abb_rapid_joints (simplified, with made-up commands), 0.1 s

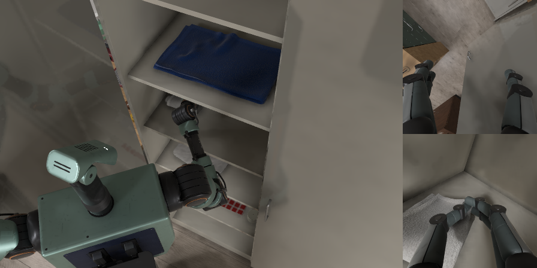R joints 12 14 104 -23 -55 101, 653 -413 416, 81 -46 -35, -31 -85 42, 0, tips 0 -7 146, 12 -1 145, -12 8 148. L joints 15 128 136 -52 75 -54, 314 327 594, 0 0 -100, 0 -100 0, 126, tips 0 75 145, 12 -74 147, -12 -74 147. Torso joints 940. Camera -436 -177 1691, 55 -11 -83, -29 -96 -6
T_ROB_R: MoveAbsJ [11.5,14.2,103.6,-23.3,-55.5,100.9], v10, fine, tool0;
T_ROB_R: g_MoveTo 0.0;
T_ROB_R: Set_thumb [0.0,-6.6,146.2];
T_ROB_R: Set_index [11.5,-0.9,145.2];
T_ROB_R: Set_middle [-11.5,7.8,148.5];
T_ROB_L: MoveAbsJ [15.1,128.3,136.3,-51.5,75.3,-54.1], v10, fine, tool0;
T_ROB_L: g_MoveTo 126.1;
T_ROB_L: Set_thumb [0.0,75.1,145.4];
T_ROB_L: Set_index [11.5,-74.1,146.5];
T_ROB_L: Set_middle [-11.5,-74.1,146.5];
Set_torso [940.1];

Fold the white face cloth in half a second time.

T_ROB_R: MoveAbsJ [11.4,14.0,103.6,-24.1,-54.7,101.2], v40, fine, tool0;
T_ROB_R: Set_thumb [0.0,12.5,136.0];
T_ROB_R: Set_index [11.5,-9.5,140.3];
T_ROB_R: Set_middle [-11.5,-10.2,139.9];
